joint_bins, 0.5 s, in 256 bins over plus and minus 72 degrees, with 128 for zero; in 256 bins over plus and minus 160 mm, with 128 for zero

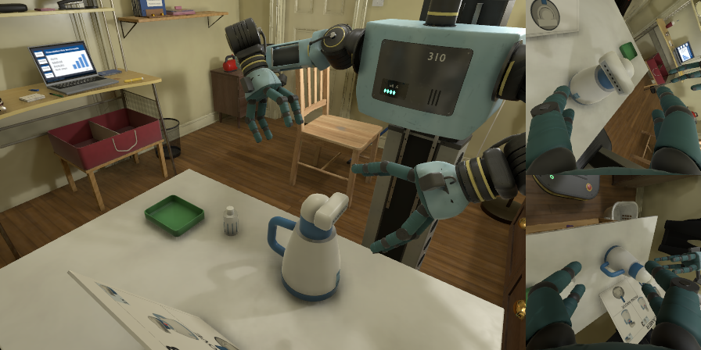R joints 38 71 -24 126 -73 80 134, 394 -175 247, 9 60 -79, -10 80 59, 84, tips 19 -50 131, 19 50 131, -19 50 131, -19 -50 131. L joints 80 71 -86 120 -66 39 -75, 459 104 210, 24 -77 -59, -43 -63 64, 112, tips 19 66 131, 19 -66 131, -19 -66 131, -19 66 131. Torso joints 648. Base. Camera 882 264 522, -61 -60 -52, -71 71 1

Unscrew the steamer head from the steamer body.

161 86 97 108 102 151 147 192 128 128 128 128 128 128 128 128 128 128 128 128 111 137 119 140 101 88 109 255 128 128 128 128 128 128 128 128 128 128 128 128 128 128 128 128
